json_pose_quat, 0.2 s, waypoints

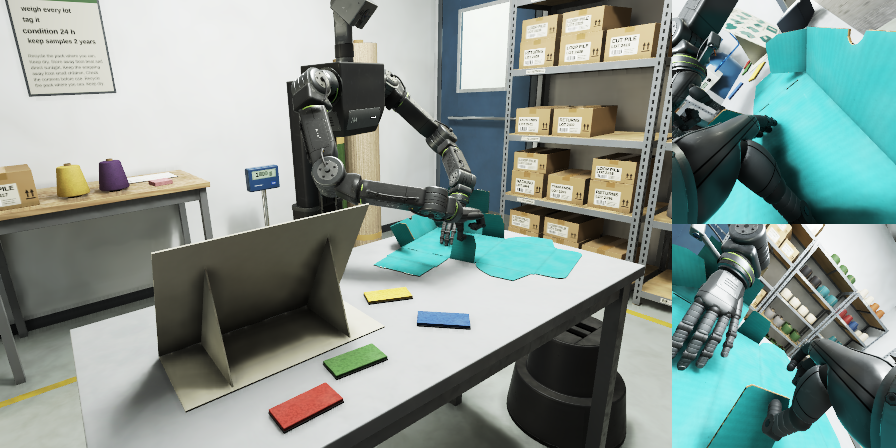R 544 -91 870, 16 35 -92, 39 84 39, 28, tips 14 11 91, 13 66 91, 5 37 63, -8 34 56, -18 33 50. L 428 22 804, 1 -2 -100, -13 99 -2, 81, tips 14 27 95, 20 -109 93, 3 -112 99, -13 -111 92, -33 -104 71. Base. Camera 959 -1264 1281, -59 75 -29, 80 60 -5
{"right": {"position": [0.544, -0.091, 0.870], "rotation": [0.042, 0.211, 0.957, 0.194], "gripper": 0.028, "thumb": [0.014, 0.011, 0.091], "index": [0.013, 0.066, 0.091], "middle": [0.005, 0.037, 0.063], "ring": [-0.008, 0.034, 0.056], "little": [-0.018, 0.033, 0.050]}, "left": {"position": [0.428, 0.022, 0.804], "rotation": [0.004, -0.065, 0.998, -0.011], "gripper": 0.081, "thumb": [0.014, 0.027, 0.095], "index": [0.020, -0.109, 0.093], "middle": [0.003, -0.112, 0.099], "ring": [-0.013, -0.111, 0.092], "little": [-0.033, -0.104, 0.071]}, "base": [0.000, 0.000, 0.000]}

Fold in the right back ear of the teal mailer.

{"right": {"position": [0.547, -0.061, 0.842], "rotation": [0.027, 0.213, 0.970, 0.118], "index": [0.013, 0.067, 0.091], "middle": [0.005, 0.036, 0.063]}, "left": {"position": [0.427, 0.024, 0.794], "rotation": [0.000, -0.063, 0.998, -0.008], "thumb": [0.010, 0.021, 0.098], "index": [0.020, -0.108, 0.093], "middle": [0.003, -0.104, 0.104], "ring": [-0.013, -0.110, 0.092], "little": [-0.032, -0.103, 0.072]}}
